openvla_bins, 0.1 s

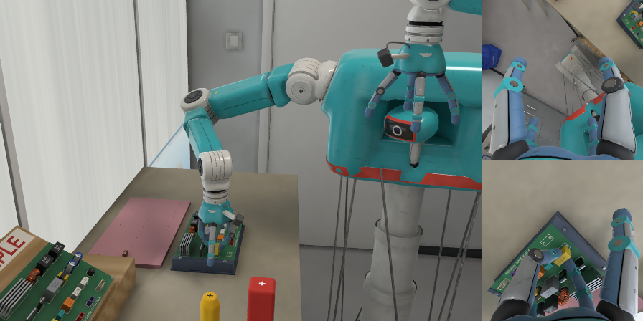R -61 211 1142, -1 94 35, -99 -4 10, 9, tips 0 -11 123, 88 0 115, 0 11 123, -87 0 116. L 305 -82 818, -2 93 36, -97 -10 22, 126, tips 0 73 123, 73 0 123, 0 -73 123, -73 0 123. Base. Camera 1512, 2 -93 -35

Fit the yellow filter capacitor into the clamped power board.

128 129 128 128 128 128 0 128 128 128 128 128 128 128 128 128 128 128 128 128 128 128 128 128 128 255 128 128 128 128 128 128 128 128 128 128 128 128 128 128 128
